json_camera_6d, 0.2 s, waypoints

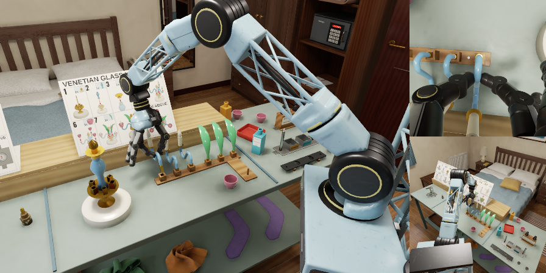R -193 58 1164, 23 93 30, -87 33 -37, 5, tips 0 -16 175, 30 105 171, 0 13 178, -30 107 171. Base. Camera 1651, 1 -84 -54
{"arm": {"position": [-0.193, 0.058, 1.164], "rotation": [0.444, 0.177, -0.878, -0.866, 0.335, -0.370], "gripper": 0.005, "thumb": [0.000, -0.016, 0.175], "index": [0.030, 0.105, 0.171], "middle": [0.000, 0.013, 0.178], "ring": [-0.030, 0.107, 0.171]}, "base": [0.000, 0.000, 0.000]}

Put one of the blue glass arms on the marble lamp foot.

{"arm": {"position": [-0.259, 0.026, 1.101], "rotation": [0.443, 0.176, -0.879, -0.866, 0.336, -0.370], "gripper": 0.000, "thumb": [0.000, 0.003, 0.166], "index": [0.030, 0.098, 0.175], "middle": [0.000, -0.019, 0.161], "ring": [-0.030, 0.102, 0.173]}, "base": [0.000, 0.000, -0.001]}
